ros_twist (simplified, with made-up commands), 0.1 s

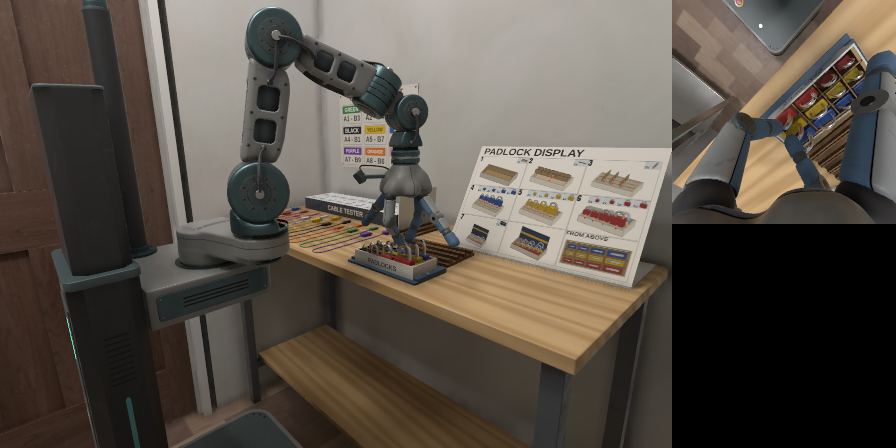R 385 -287 913, 0 0 -100, 100 0 0, 11, tips 0 -16 157, 123 0 139, 0 14 156, -123 0 139. Base. Camera -239 -817 1146, 61 75 -24, 77 -64 -4

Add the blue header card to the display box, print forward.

twist: {linear: {x: 0.000, y: -0.002, z: 0.105}, angular: {x: 0.00, y: 0.00, z: 0.00}}
gripper: {position: 0.001}
thumb: {thumb_x: 0.000, thumb_y: -0.101, thumb_z: 0.077}
index: {index_x: 0.053, index_y: 0.000, index_z: -0.042}
middle: {middle_x: 0.000, middle_y: 0.200, middle_z: 0.117}
ring: {ring_x: -0.053, ring_y: 0.000, ring_z: -0.042}
cmd_vel: {linear: {x: 0.000, y: 0.000}, angular: {z: 0.00}}
